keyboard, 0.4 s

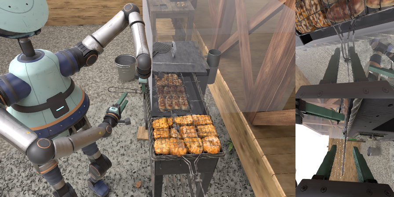R -118 750 865, 34 0 94, 0 100 0, 41. L -22 724 920, -1 92 39, -16 39 -91, 23. Camera 1744, 0 66 75, 100 0 0

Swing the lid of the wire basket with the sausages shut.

L> a2 f4 s8 k1 x1
